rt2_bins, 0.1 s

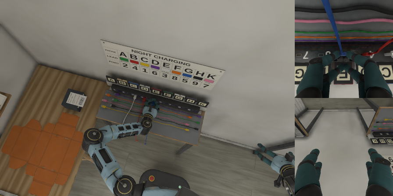R 390 -349 1229, 57 0 -82, 0 100 0, 112, tips 19 -66 131, 19 66 131, -19 66 131, -19 -66 131. L 579 246 908, 86 1 -50, 0 100 2, 9, tips 19 11 130, 19 -14 130, -19 -4 130, -19 6 130. Base. Camera 150 156 2227, 32 9 -94, 27 -96 0

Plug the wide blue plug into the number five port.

0 128 128 128 128 128 128 0 128 128 128 128 128 128 128 128 128 128 128 128 130 128 128 128 128 128 255 128 128 128 128 128 128 128 128 128 128 128 128 128 128 128
